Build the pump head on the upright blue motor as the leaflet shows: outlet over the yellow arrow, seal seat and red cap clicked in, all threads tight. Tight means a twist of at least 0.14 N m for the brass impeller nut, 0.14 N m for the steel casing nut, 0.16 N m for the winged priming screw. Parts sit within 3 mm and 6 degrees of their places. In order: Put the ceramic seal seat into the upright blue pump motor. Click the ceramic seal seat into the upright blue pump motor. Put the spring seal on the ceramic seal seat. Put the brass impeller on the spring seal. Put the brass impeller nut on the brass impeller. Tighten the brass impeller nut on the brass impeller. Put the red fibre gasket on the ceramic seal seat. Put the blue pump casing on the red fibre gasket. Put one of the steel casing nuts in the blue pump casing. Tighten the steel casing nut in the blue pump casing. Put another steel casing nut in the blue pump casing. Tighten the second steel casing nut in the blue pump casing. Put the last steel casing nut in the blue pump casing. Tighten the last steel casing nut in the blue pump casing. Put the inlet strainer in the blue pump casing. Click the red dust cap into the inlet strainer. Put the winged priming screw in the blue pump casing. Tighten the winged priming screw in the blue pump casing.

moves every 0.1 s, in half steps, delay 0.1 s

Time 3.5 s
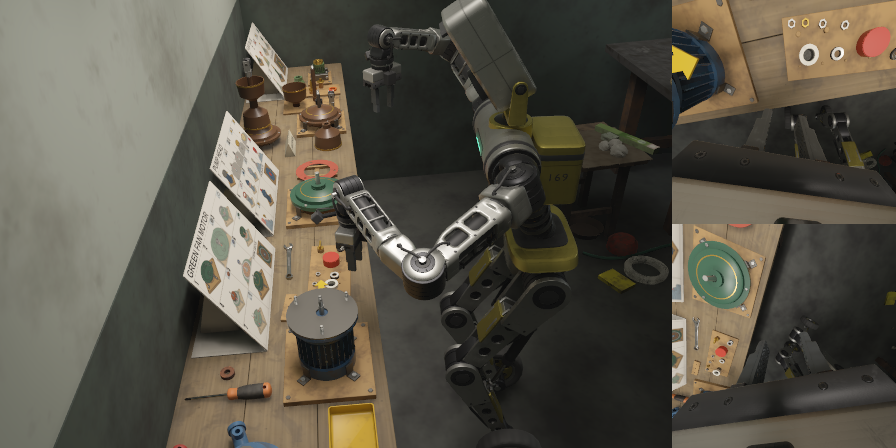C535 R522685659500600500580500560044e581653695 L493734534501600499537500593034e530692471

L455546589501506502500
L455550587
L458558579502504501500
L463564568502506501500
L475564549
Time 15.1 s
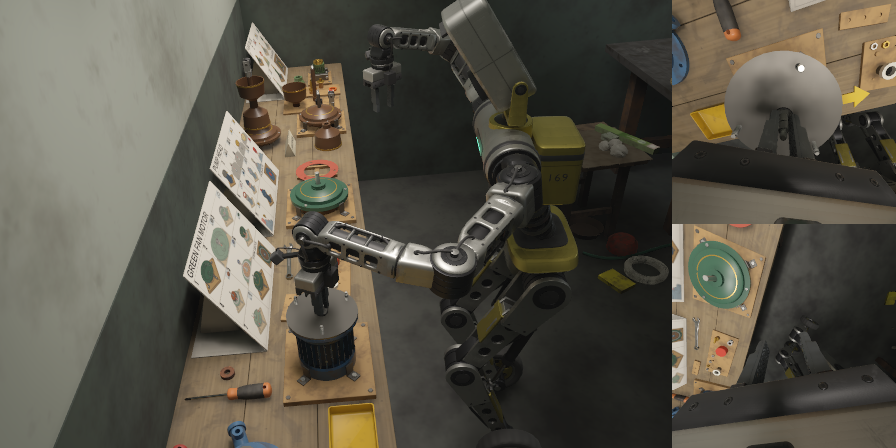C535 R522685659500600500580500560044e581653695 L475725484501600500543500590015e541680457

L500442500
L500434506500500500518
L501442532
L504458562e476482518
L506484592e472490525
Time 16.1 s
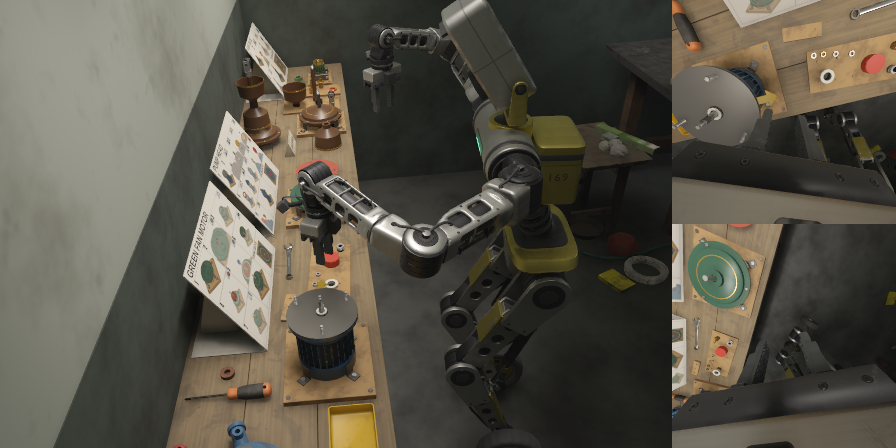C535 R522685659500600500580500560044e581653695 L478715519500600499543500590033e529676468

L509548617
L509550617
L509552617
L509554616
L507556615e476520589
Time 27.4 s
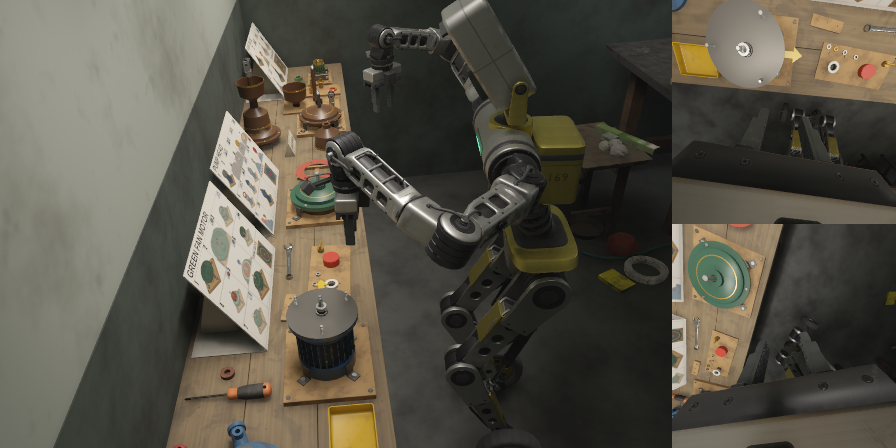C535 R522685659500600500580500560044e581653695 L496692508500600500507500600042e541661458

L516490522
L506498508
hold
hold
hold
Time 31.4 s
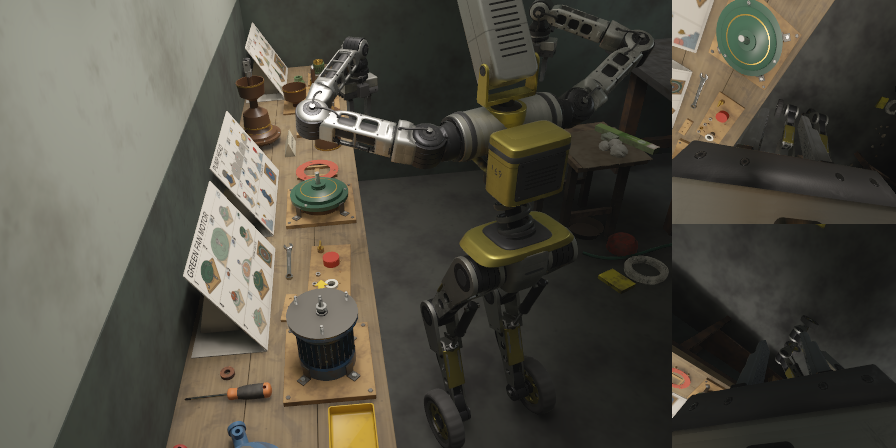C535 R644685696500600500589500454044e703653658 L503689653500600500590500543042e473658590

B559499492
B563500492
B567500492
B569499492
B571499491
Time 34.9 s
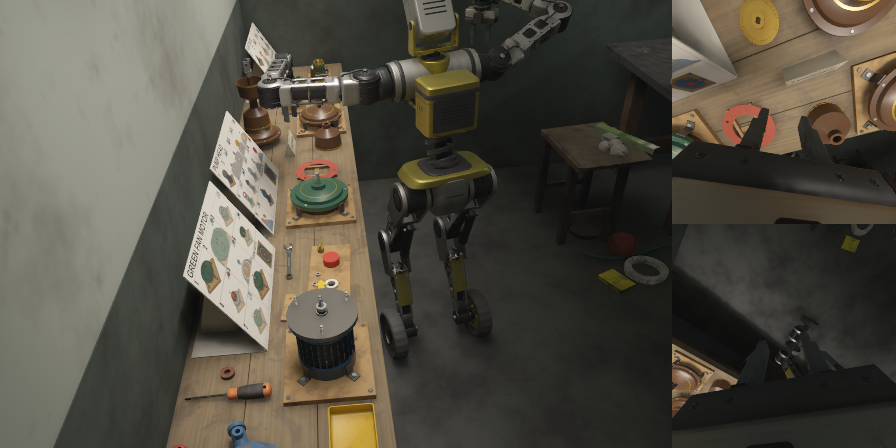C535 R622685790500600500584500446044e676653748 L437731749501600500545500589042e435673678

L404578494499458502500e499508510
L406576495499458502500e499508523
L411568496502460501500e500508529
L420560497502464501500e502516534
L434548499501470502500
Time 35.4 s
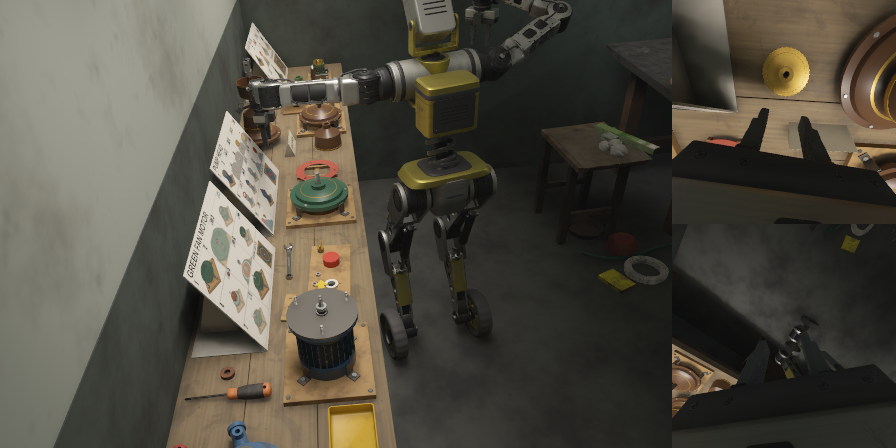C535 R622685790500600500584500446044e676653748 L412751747501600500509500600042e436676681

L452540500499478502500
L474522503500488500500
hold
hold
hold
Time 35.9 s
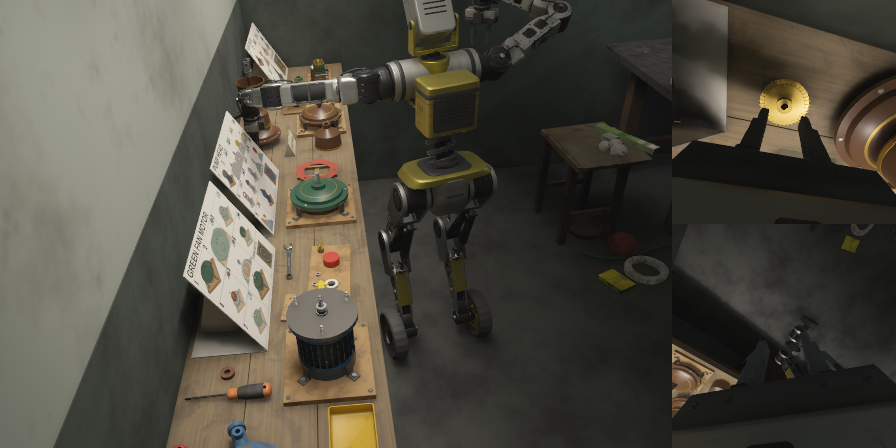C535 R622685790500600500584500446044e676653748 L403758747501600500495500600042e436680688

hold
L496524499
L494546498
L496548501
L498532499
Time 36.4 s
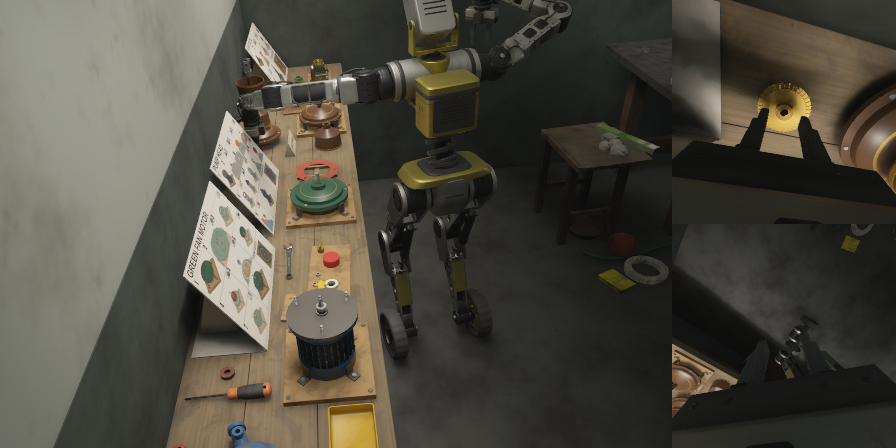C535 R622685790500600500584500446044e676653748 L402764747501600500495501600042e437682689

L500518500
L500510500
hold
L500502500
L500500500500500500460
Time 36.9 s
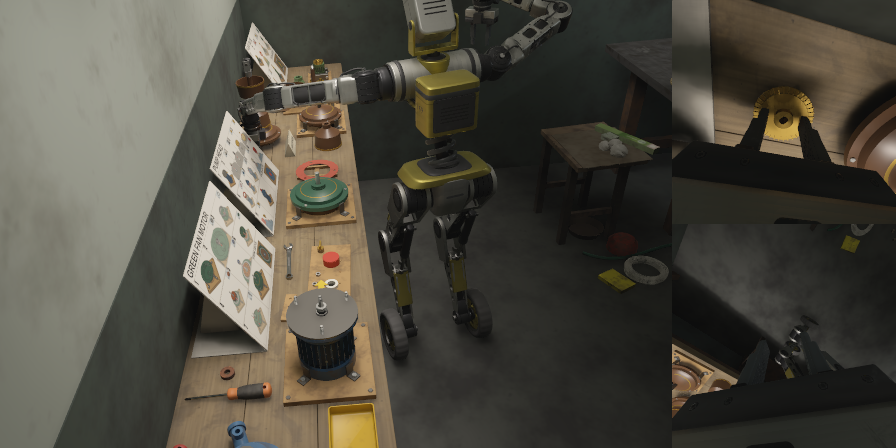C535 R622685790500600500584500446044e676653748 L402767747500600500495500600042e437684691

L500500500500500500460
L500500500500500500473
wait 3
L500486500
L500466500
L506434502502506501500
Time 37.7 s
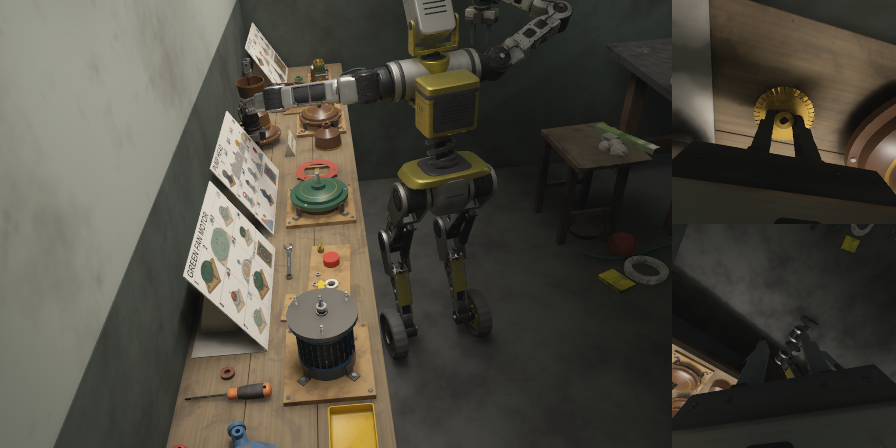C535 R622685790500600500584500446044e676653748 L402767747500600499495501600026e437684691

L512410502502514501500
L527394506500524500500
L541390508498530499500
Re500500500 L555392510500536500500e497468474
L566398511500542500500
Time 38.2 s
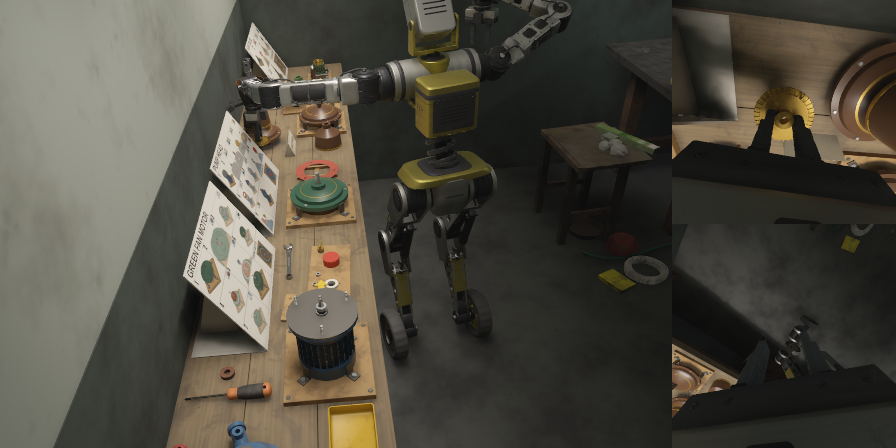C535 R622685790500600500584500446044e676653748 L407744748500600500511500599026e436676683

L578406513500546500500
L585412517498548499500
L590418519499552498500
L594424522501554498500
L598430523500556500500
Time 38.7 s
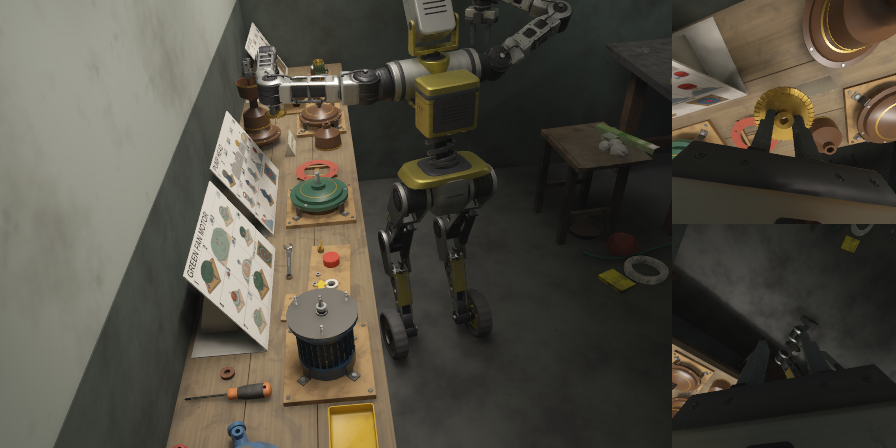C535 R622685790500600500584500446044e676653748 L428719752500600500551500586026e436671680

L603434525498560499500
L605440525498560499500e507472546
L603446527501560498500
L602452528501562498500
L600460530500560500500
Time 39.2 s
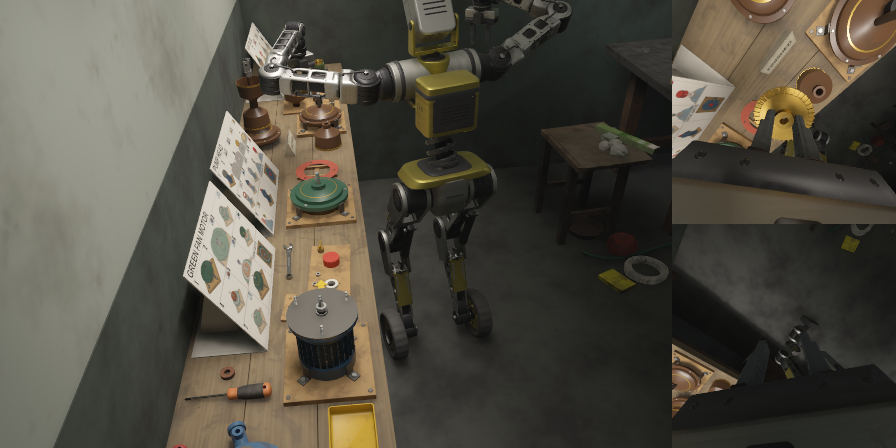C535 R622685790500600500584500446044e676653748 L454703758500600500588500548026e437665690

L591468529500556500500
L580474526500550500500
L566482522500542500500e520480546
L551488517501532498500e517484534
L528492511501518498500
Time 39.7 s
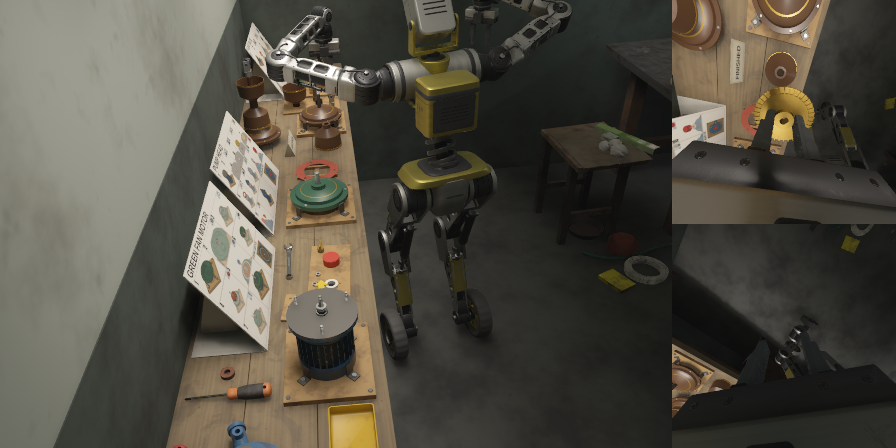C535 R622685790500600500584500446044e676653748 L477695765499600500600501500026e442660705

hold
L500498500500500500500
hold
hold
B498500501
B494500504
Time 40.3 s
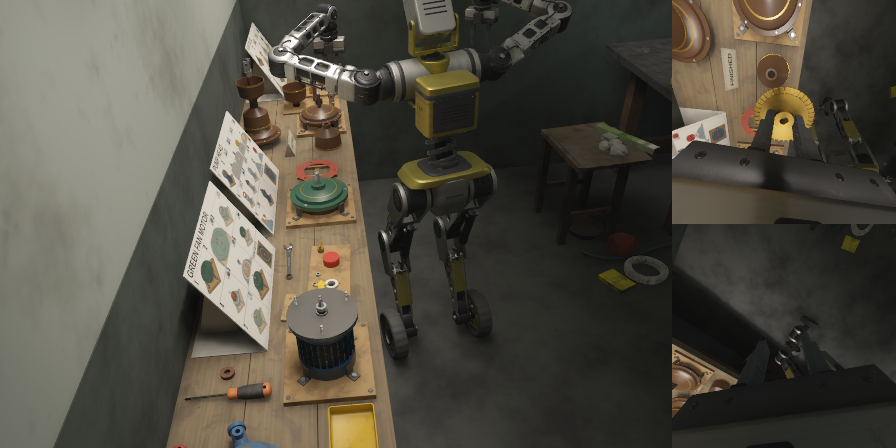C535 R622685790500600500584500446044e676653748 L481694766500600500600500492026e443659708

B488500509
B481500514
B474500519
B468499523
B462499528
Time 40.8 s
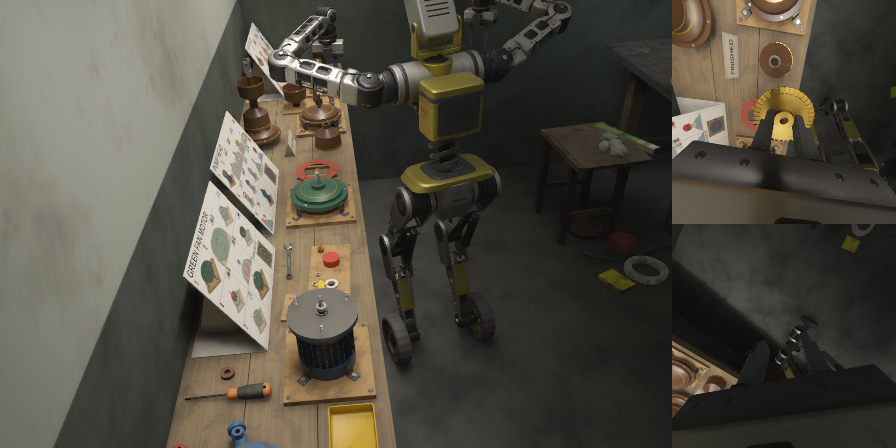C535 R620685785500600500586500449044e676653745 L480694756500600500600500496026e445659696

R500500500 L501498498 B456499532
B451498535
B447498539
B443498542
L501498498 B438498545
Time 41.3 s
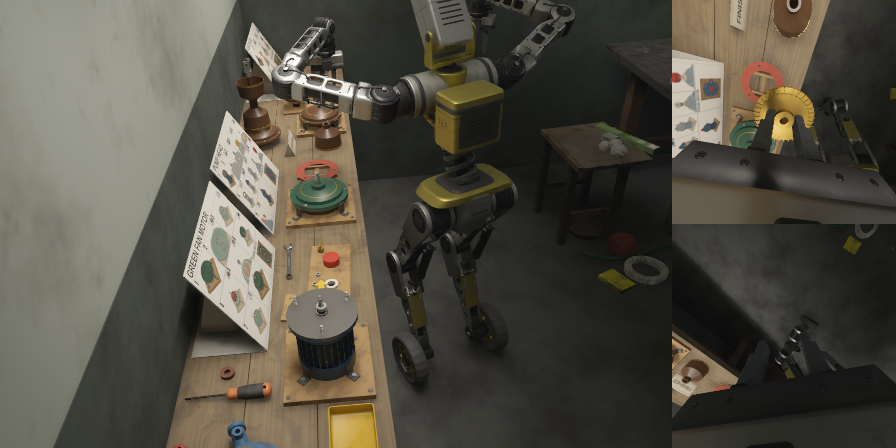C535 R614685768500600500592500460044e675653735 L479694721500600500600500509026e452659658

R499498498 B435497548
B432496550
B430496551
B428497553
B426497554
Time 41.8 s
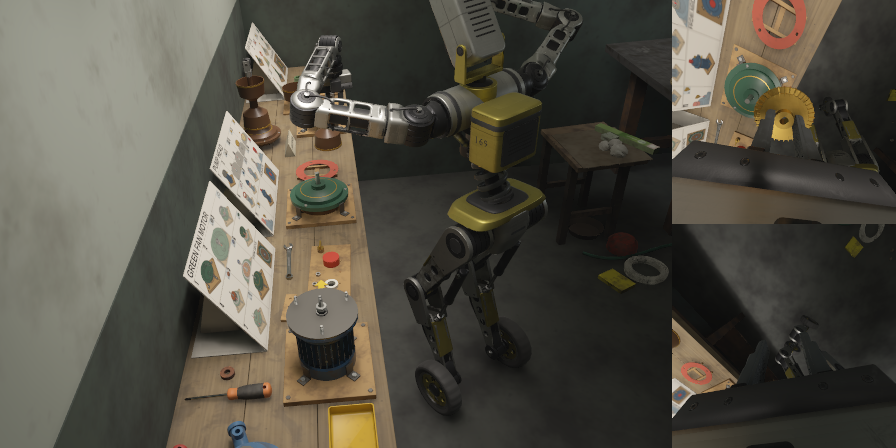C535 R611685742500600500597500477044e676653721 L486694672500600500596500526026e470659604

B426496554
B426496554
B427496554
L500498500 B428497553
B429497552
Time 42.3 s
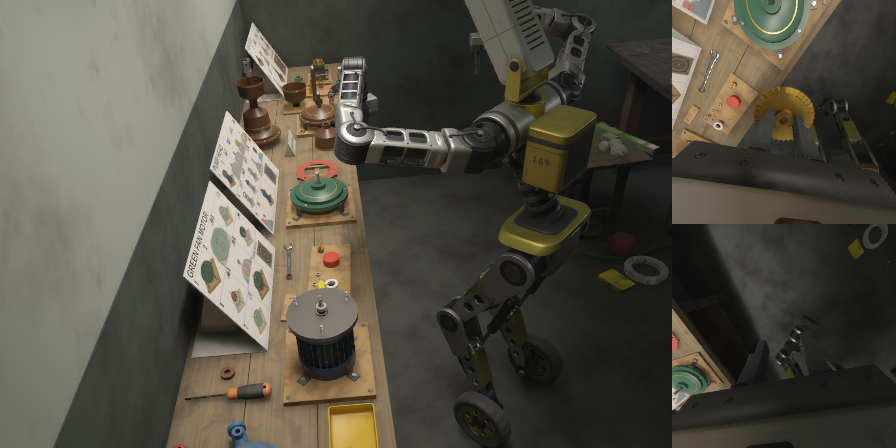C535 R612685712500600500600500497044e680653705 L504694619500600500589500545026e502659549

B432497550
B435497548
L499498502 B438497545
B442498542
B447498539
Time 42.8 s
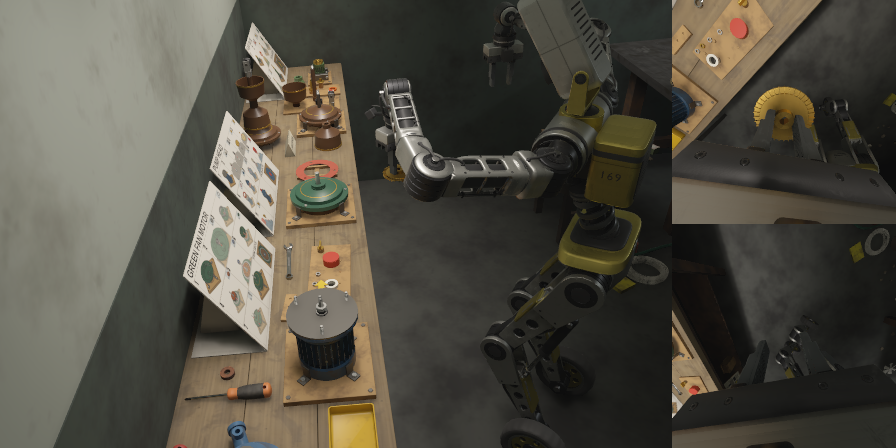C535 R618685686500600500599500516044e687653692 L530694575500600500579500561026e541659506

B452498536
R499502502 B457499532
B462499527
B468500523
B474500519
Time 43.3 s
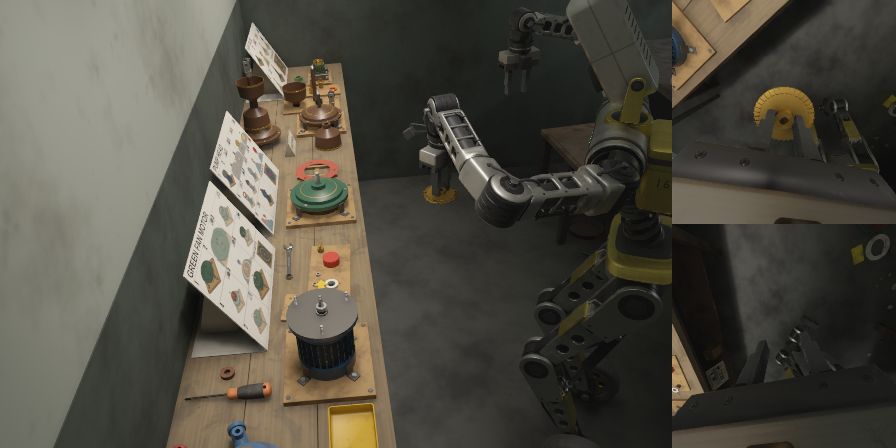C535 R626685669500600500596500528044e693653683 L552694547500600500571500570026e572659480

R499500502 B481500514
R501500502 L499500504 B487500509
B494500505
B502500505
L498498499 B510500510
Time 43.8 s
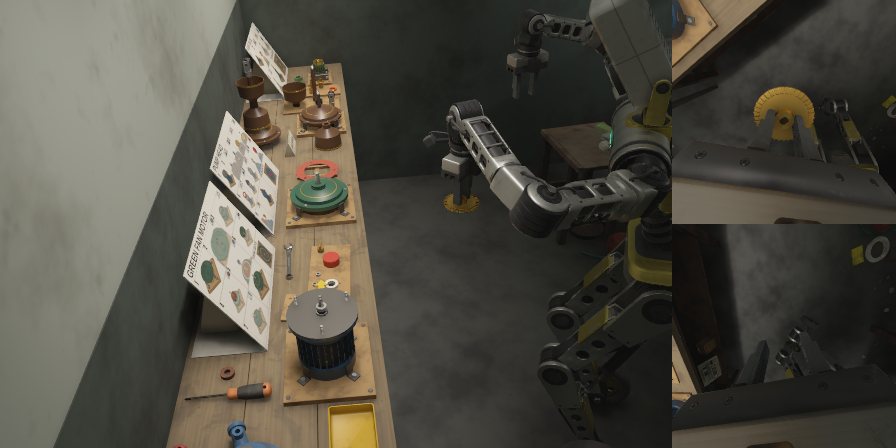C535 R630685663500600500595500533044e696653680 L561694538500600500567500574026e584659472

B519500519
R496500499 B528501529
L498500499 B537501538
R496502499 B545502546
B552502553
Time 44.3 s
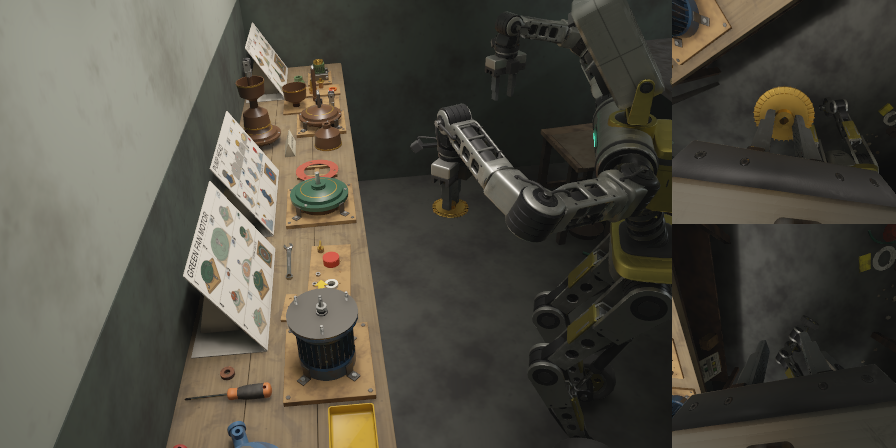C535 R609685663500600500591500540044e674653685 L552694532500600500561500579026e580659468

B557503559
R498500499 B562504564
L501498498 B566504568
B569504571
B570505572
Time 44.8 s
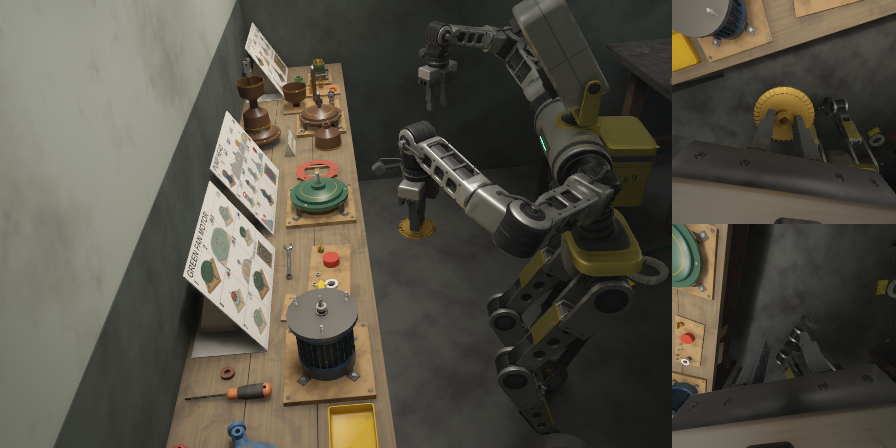C535 R556685653500600500580500560044e615653689 L530694512500600500542500591026e571659457

B570505572
B569505571
B567504569
B563504565
B558503560
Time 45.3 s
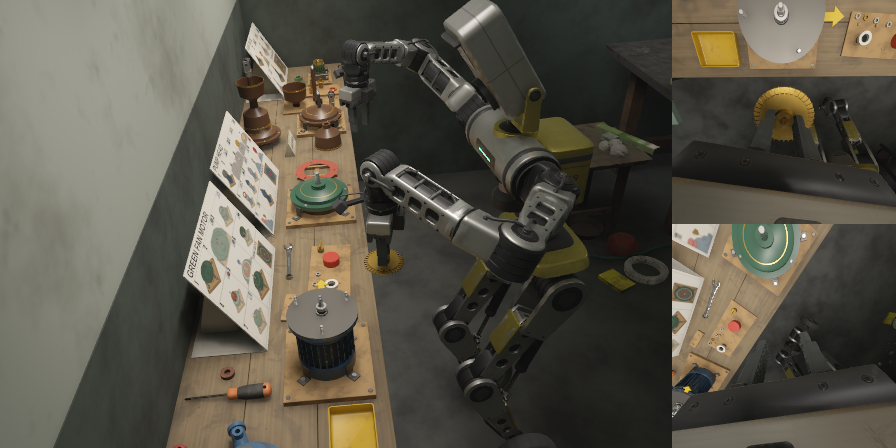C535 R498685626500600500562500579044e545653676 L510694483500600500516500599026e565659440

B552503554
B546502547
B539501540
B530501531
B521501522
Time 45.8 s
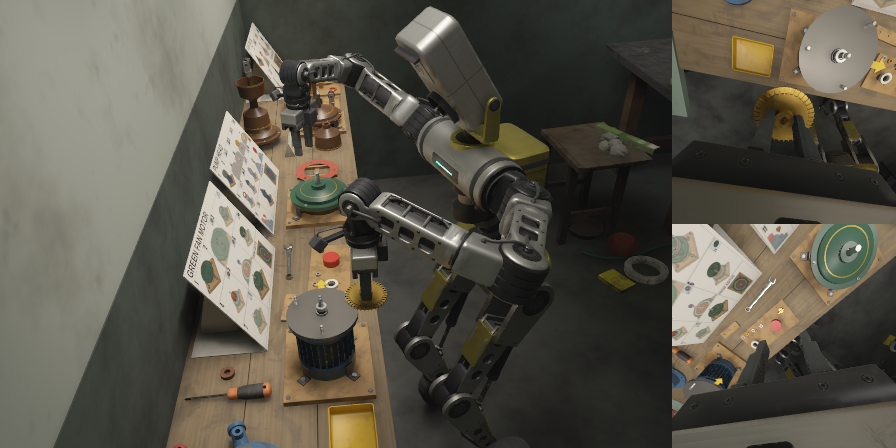C535 R462685597500600500545500589044e498653655 L500694459500600500497500600026e562659428

L501498502 B512500513
R503498503
hold
hold
L500498500
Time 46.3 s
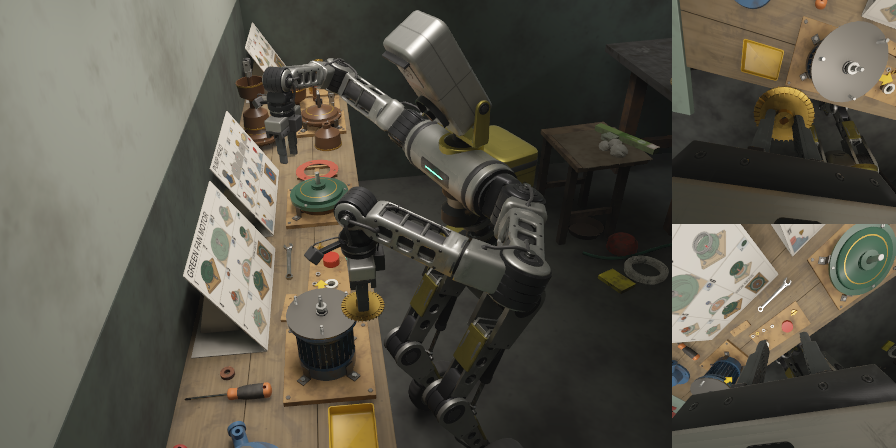C535 R455685590500600500541500591044e488653650 L499694454500600500493500600026e562659425

hold
hold
hold
L487490515500514500500
L474482532500530500500
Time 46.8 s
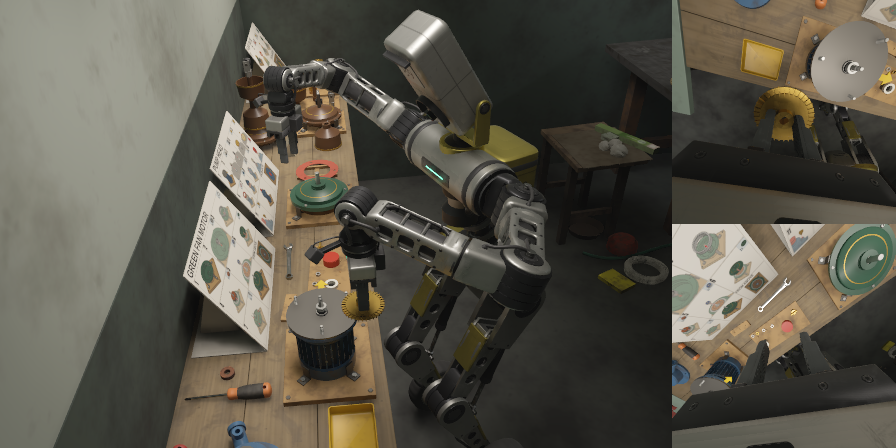C535 R455685590500600500541500591044e488653650 L499694454500600500494500600026e562659425

L460484549500544500500
L453492559500550500500
L447502566500554500500
L444508567500556500500
L447514566500556500500e438494540
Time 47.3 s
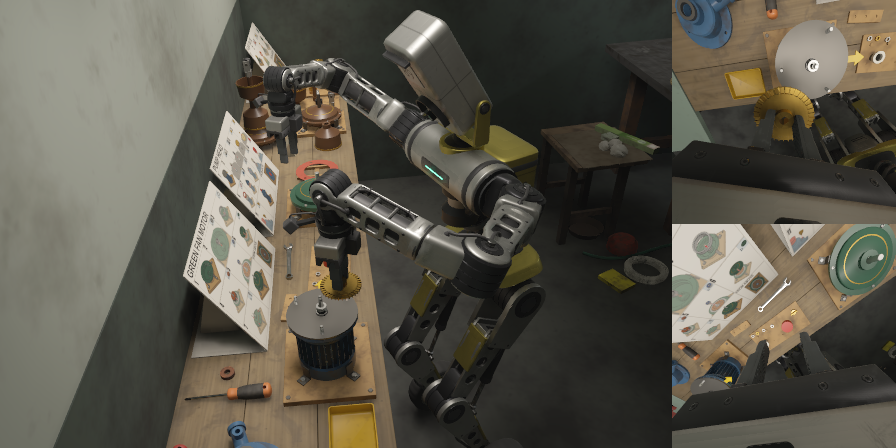C535 R455685590500600500541500591044e488653650 L487692469500600500537500593026e548657432

L453516561499552502500e445500538
L460520551499544502500e455506532
L467526540500538500500
L477528527500532500500
L487528517499526502500
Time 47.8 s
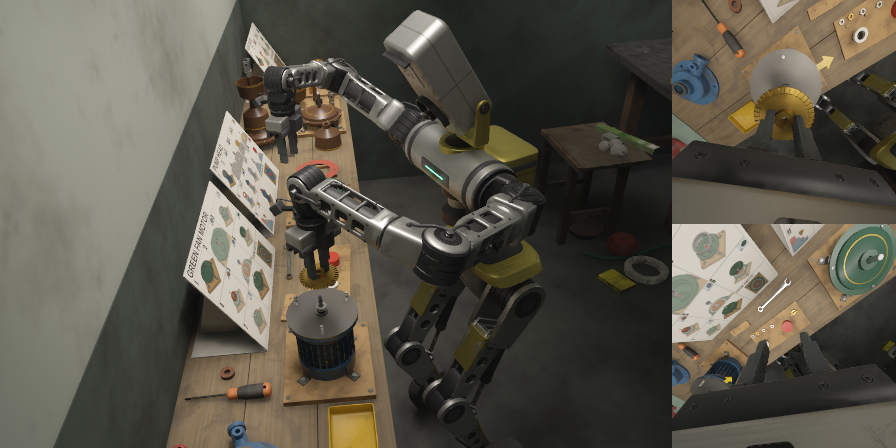C535 R455685590500600500541500591044e488653650 L476698483501600500572500569026e534658441

L494518507499514502500
L498504501500504500500
L500498500
hold
hold
hold
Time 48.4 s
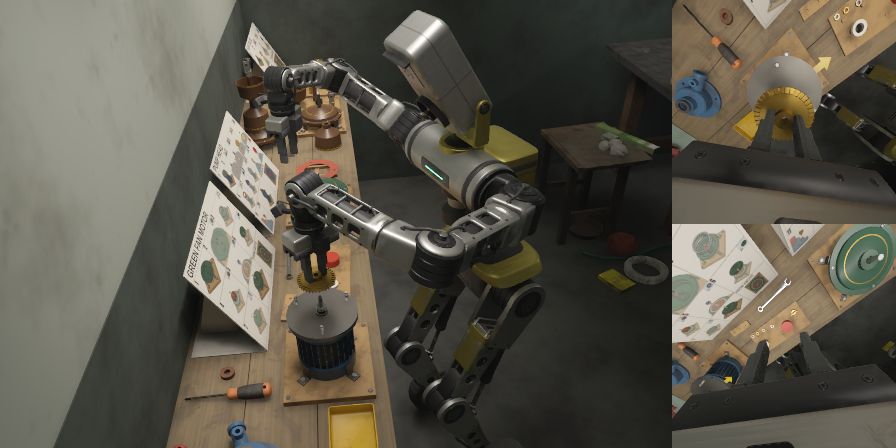C535 R455685590500600500541500591044e488653650 L474702484500600499578500562026e532660442

hold
L502514501
L502532499
L505540497
L504538499
L502534501500502500500
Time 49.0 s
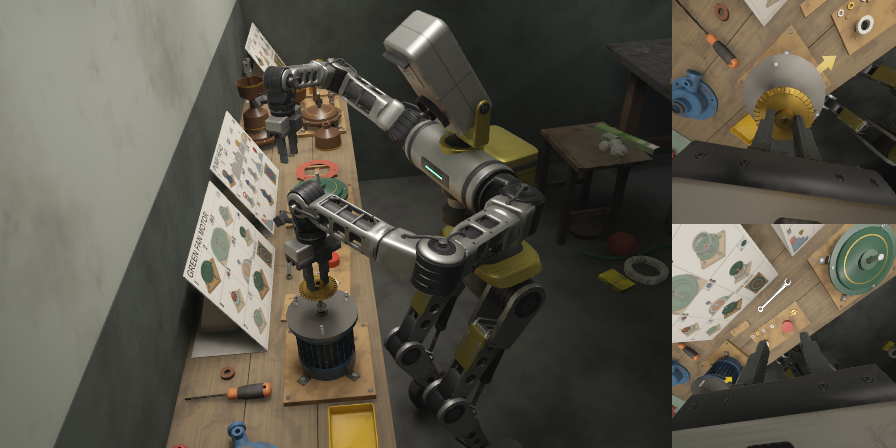C535 R455685590500600500541500591044e488653650 L475708484500600499578500563026e532663441

L500530500
L500524500
L502514501
L502506501
hold
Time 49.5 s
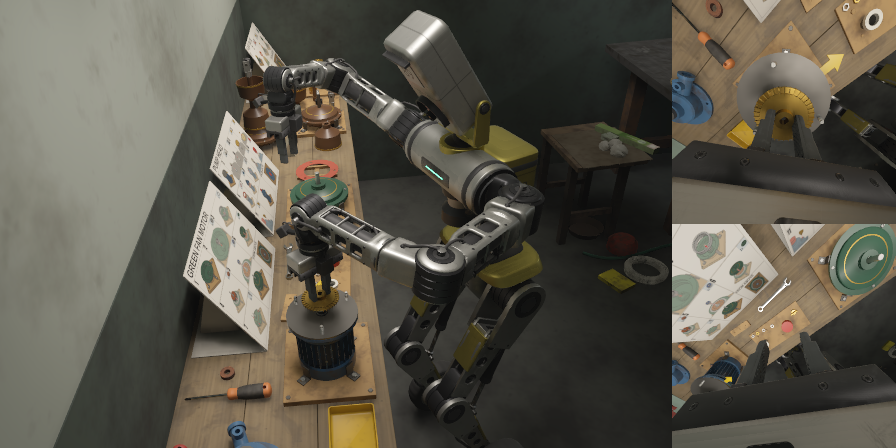C535 R455685590500600500541500591044e488653650 L475715484500600499579500562026e532667440

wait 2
L500500500
L500504500
L500508500
L500510500
L500512500
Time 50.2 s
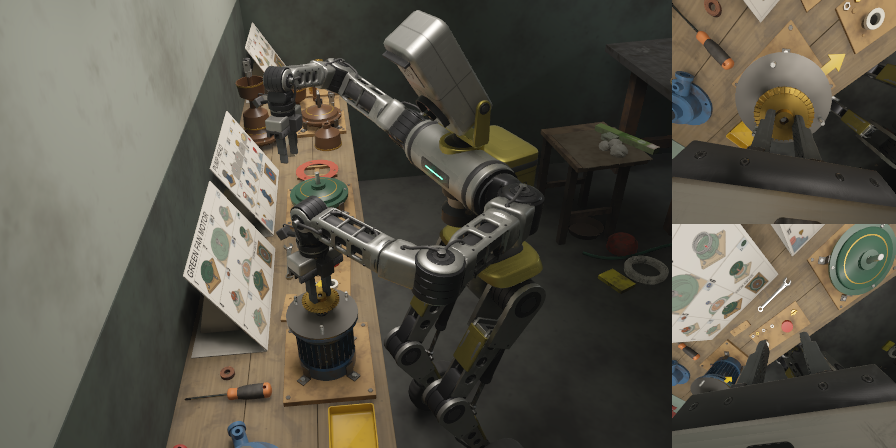C535 R455685590500600500541500591044e488653650 L475716484500600499579500562026e532668440

L500510500
L500508500
L500508500
L500506500
hold
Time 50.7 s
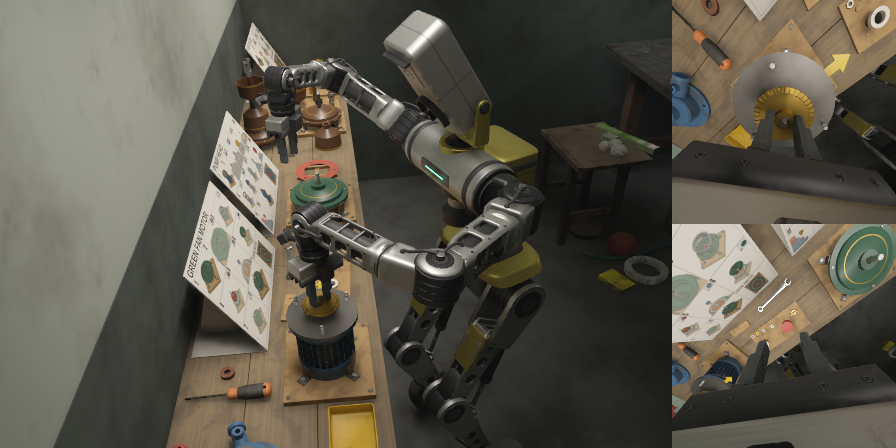C535 R455685590500600500541500591044e488653650 L475719484500600499579500562026e532669440

hold
L500502500500500500510
hold
hold
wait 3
R493508523500510500500 L500474500
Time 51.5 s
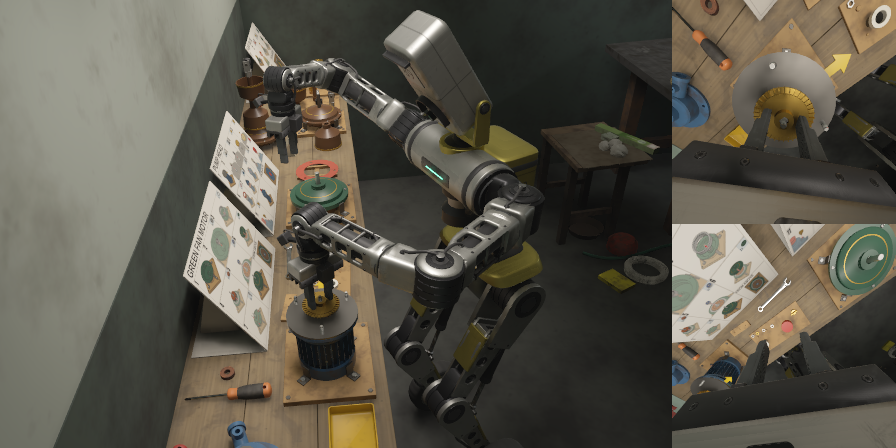C535 R455685590500600500541500591044e488653650 L475720484500600499579500562036e532670440

R487518550500522500500 L501450504500500500483
R492534581500530500500 L495444530500504500500
R503546603500536500500 L487458557500508500500
R509554616500538500500 L482486587500512500500
R512552612500536500500 L481510599500512500500e449498560
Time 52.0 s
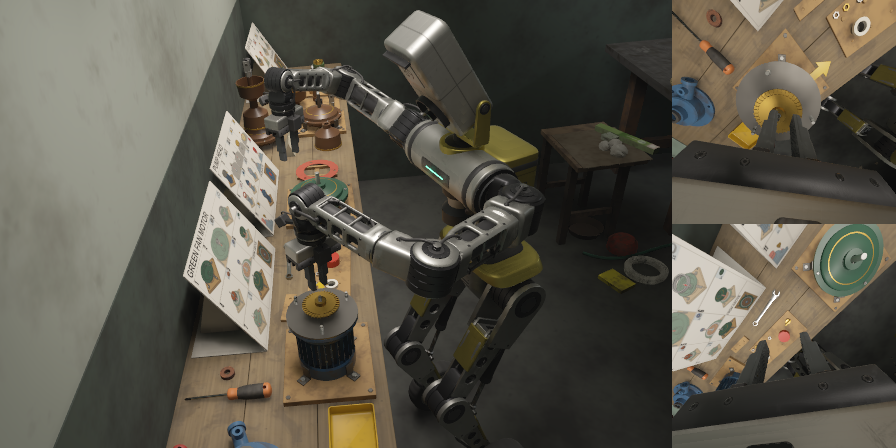C535 R454691605500600500559500581044e495664658 L474710489500600500580500560019e529665444

R511538583500528500500 L484520581500508500500e460502551
R507524552502518501500e535528517 L489516551502506501500e478502533
R507514538502514501500e528512512 L492516533502504501500
R507516538502512499500 L493516531500504500500
R506516537500512500500 L492516535499504502500
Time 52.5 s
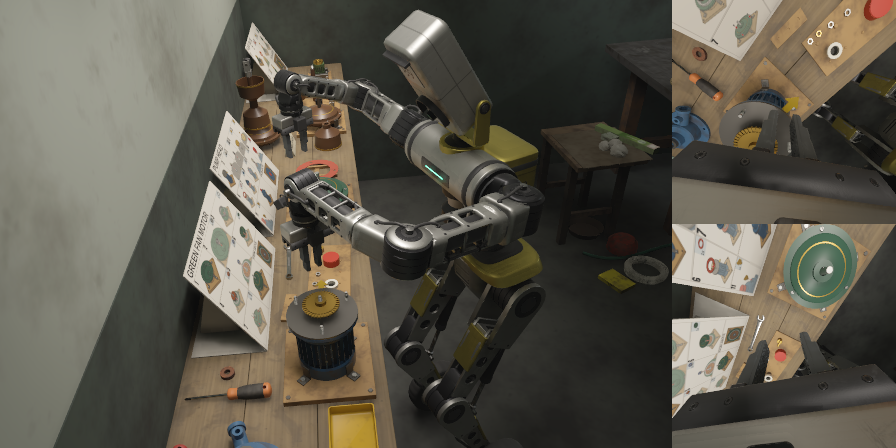C535 R456701626500600499577501564044e508677666 L470713508500600500584500553019e520665455

R506516537500512500500 L492516533499504502500
R510524557500518500500e540514512 L491528550500506500500
R517538591500528500500e568510518 L485548577500510500500
R524548614500536500500e588500520 L480564594500514500500
R528546621500538500500e589480516 L480574594500514500500
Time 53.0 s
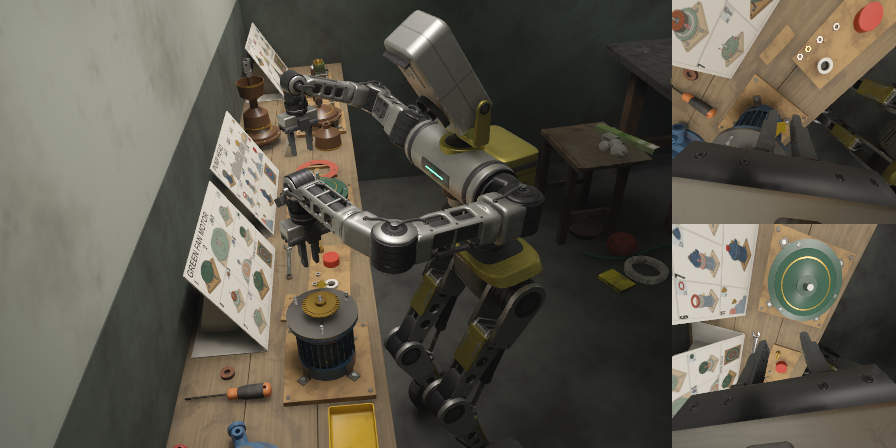C535 R459707641500600499586500551044e519681669 L468721521500600500587500549019e514669466

R531542620502538501500e584466511 L483584585502512501500
R533540620502538501500e565470505 L484592575502512501500
R535536621502538501500e554488500 L487594559502512501500
R539534620500538500500e542500498 L491590543501512502500
R540530612500534500500e528504498 L494578525499510502500
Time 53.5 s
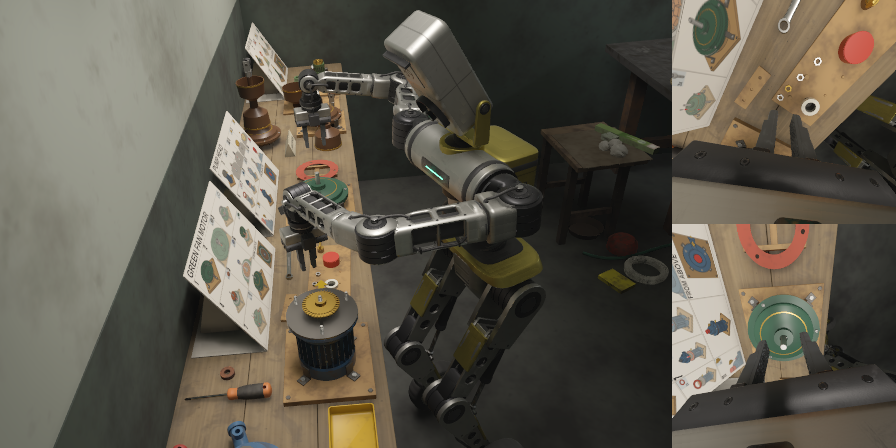C535 R467719673500600500598500517044e539676672 L463743542501600500593499538019e508681486

R540526604502532501500 L496566513499508502500
R534520588502526501500 L496542505
R529514569500520500500 L500518500
R518508543500514500500
hold
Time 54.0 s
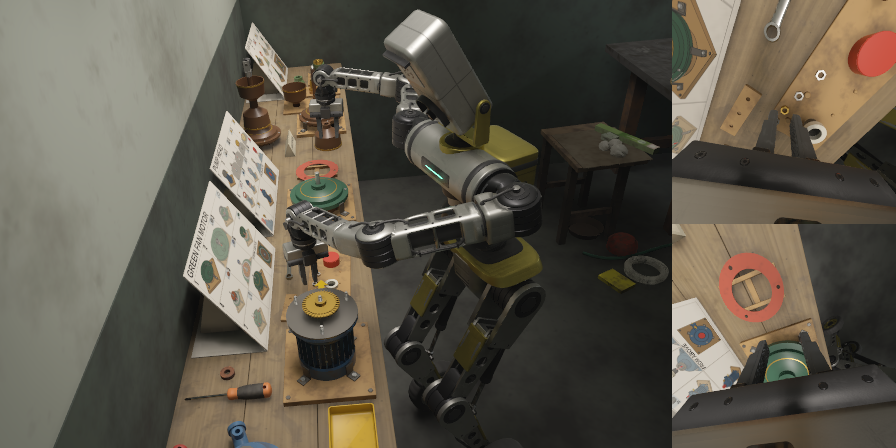C535 R477725699500600499600500491044e544676671 L463758546500600500595501532019e509689492

hold
hold
hold
L502522499501492498500
L505544497501484498500
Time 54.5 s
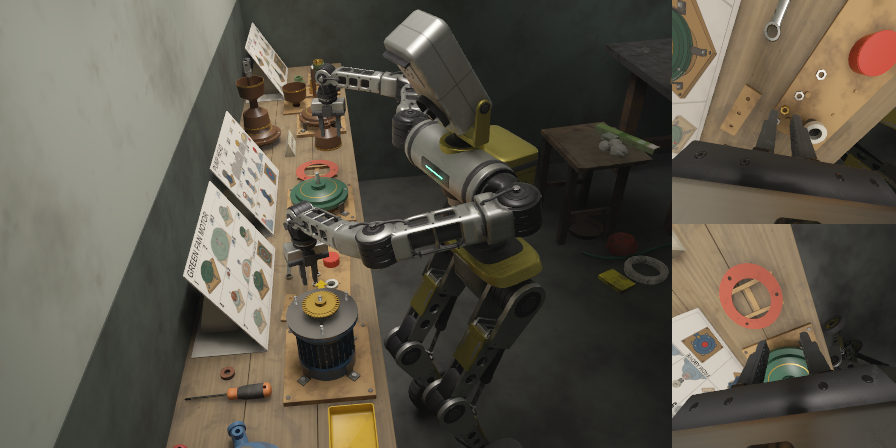C535 R478725701500600500599500488044e544676671 L463758546499600500595501532019e509689492

R500500500 L505546497
L502532499
L500520500
L500510500
L500504500
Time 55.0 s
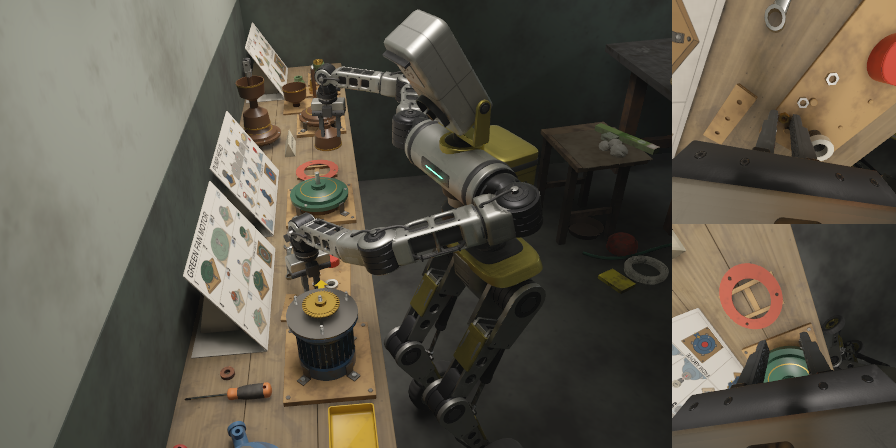C535 R478725701500600500599500488044e544676671 L463767545500600500592500539019e510694493

L500502500
L500500500500498500481
hold
hold
L500500500
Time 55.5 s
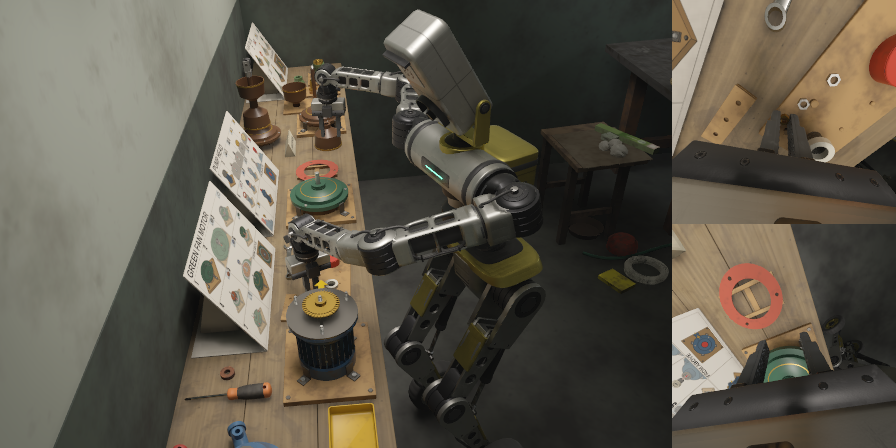C535 R478725701500600500599500488044e544676671 L463767545500600500592500540012e510694493

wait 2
L500488500
L500474500500498500500
L501460498500484500500
L501448496500468500500e492466485
L501432490500454500500
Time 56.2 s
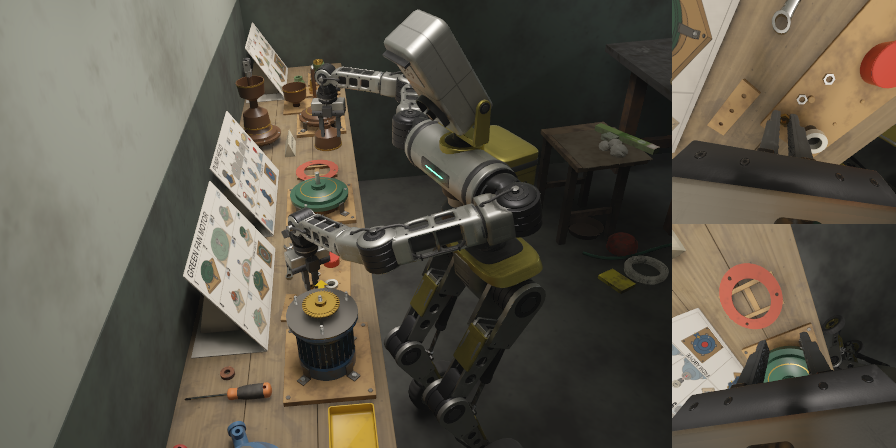C535 R478725701500600500599500488044e544676671 L463761545500600500588500547012e509692492

L503422482500444500500
L506418473500440500500
L506418464501438498500
L507420456501436498500
L509424450500434500500e509456448
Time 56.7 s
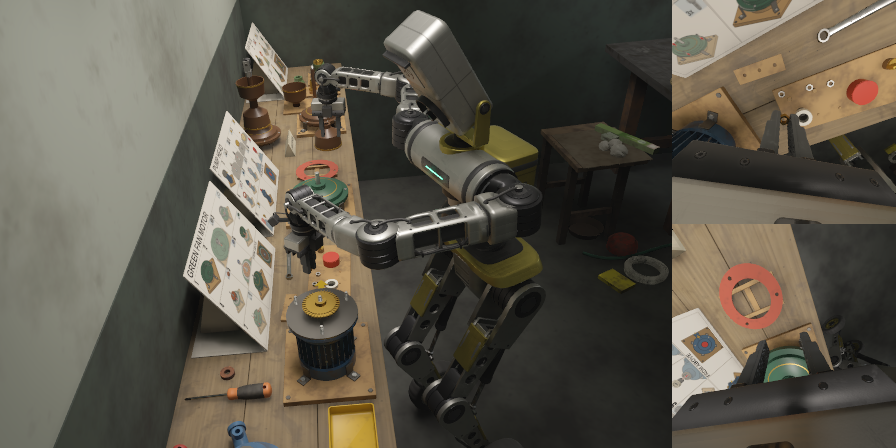C535 R478725701500600500599500488044e544676671 L464740539500600500552500585012e509681483

L512430445500436500500
L514434439501436498500
L514438433501436498500
L513444429501436498500
L514448425498436499500
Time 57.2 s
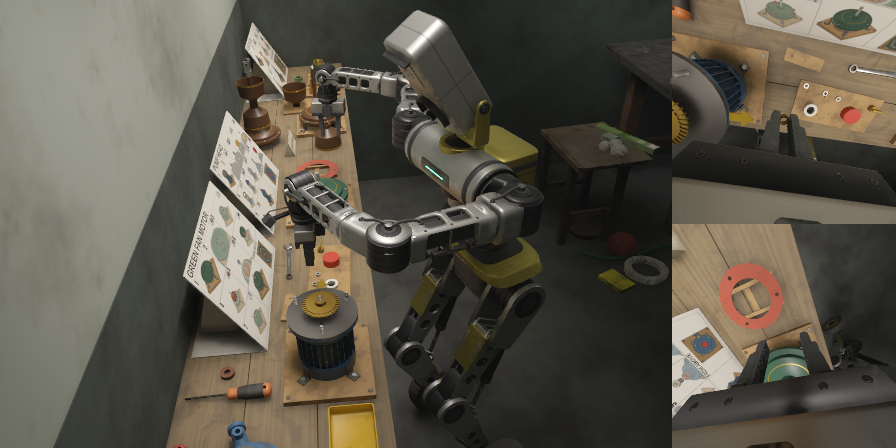C535 R478725701500600500599500488044e544676671 L468722522499600501495499600012e513671468

L515452423498436499500e534470443
L516458419500436500500e536474444
L516464417501436498500e539480445
L516470419501438498500
L515476423500442500500
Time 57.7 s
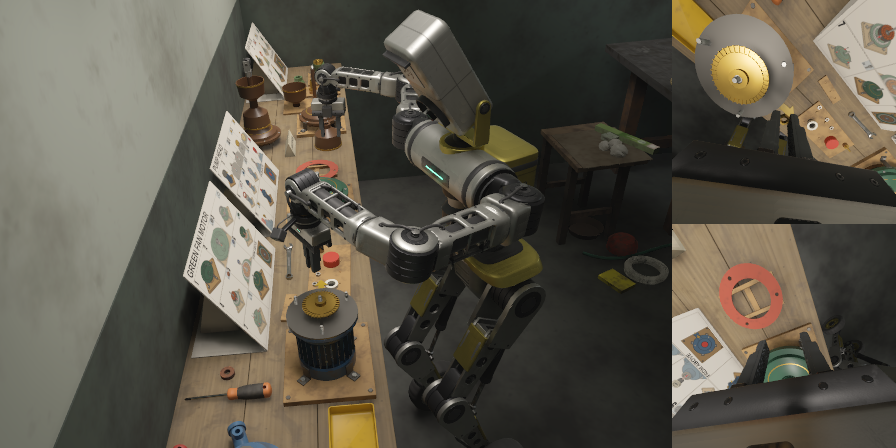C535 R478725701499600500599500488044e544676671 L472710501500600500440500580012e522665452

L515484429500448500500
L513494437498454499500
L508508452498464499500
L505518468500472500500
L503514484500484500500
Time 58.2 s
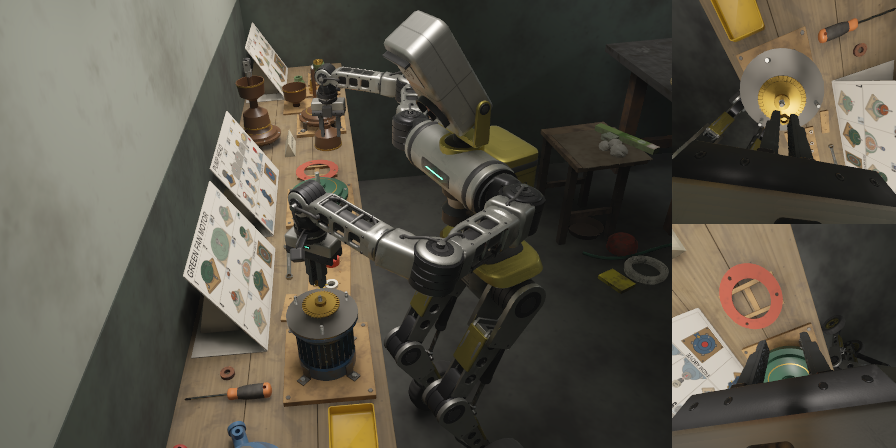C535 R478725701499600500599500488044e544676671 L475709485500600500412500548012e531664442

hold
hold
hold
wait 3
L499512502
L501522502
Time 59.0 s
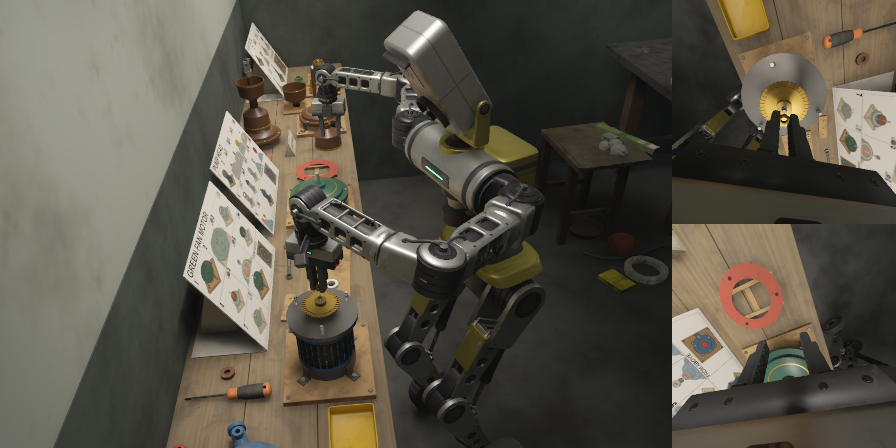C535 R478725701500600500599500488044e544676671 L475710484500600500410500544012e532665441

L502524501
L500518500
L500514500
L500510500
L501508498
